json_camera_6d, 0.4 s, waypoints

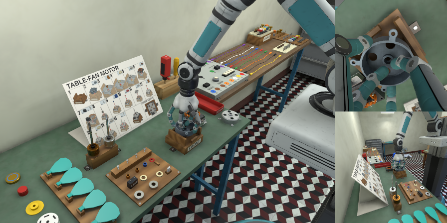R 69 52 1104, -4 83 56, -73 -41 55, 78, tips 0 -57 148, 12 -4 147, 24 34 148, -25 35 148, -12 -4 147. Base. Camera 761, 4 -82 -57
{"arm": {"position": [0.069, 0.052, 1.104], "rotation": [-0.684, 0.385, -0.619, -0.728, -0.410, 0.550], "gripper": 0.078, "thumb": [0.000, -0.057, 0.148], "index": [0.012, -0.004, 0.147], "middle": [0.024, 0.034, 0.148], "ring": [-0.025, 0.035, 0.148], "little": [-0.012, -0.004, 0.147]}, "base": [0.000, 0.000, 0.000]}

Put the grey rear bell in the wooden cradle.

{"arm": {"position": [0.069, 0.071, 1.116], "rotation": [-0.684, 0.385, -0.620, -0.728, -0.410, 0.549], "gripper": 0.063, "thumb": [0.000, -0.047, 0.147], "index": [0.012, -0.004, 0.147], "middle": [0.020, 0.027, 0.146], "ring": [-0.021, 0.028, 0.147], "little": [-0.012, -0.004, 0.147]}, "base": [0.000, 0.000, 0.000]}
